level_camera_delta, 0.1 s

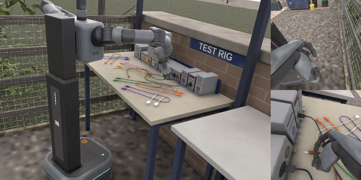R 303 690 1769, 29 90 31, 15 28 -95, 0, tips 16 34 108, 25 54 109, 6 45 63, -14 43 56. L -496 578 2093, -32 88 35, 50 -15 85, 19, tips 17 -22 108, 26 -70 109, 6 -44 75, -13 -40 67. Base. Camera 1568, 3 41 91, 100 -7 0

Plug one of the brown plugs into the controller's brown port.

R503500501500500500501t502505498i499495497m500500500r500500500 L500500500500500500501t500500500i500500500m500500500r500500500 B500500500
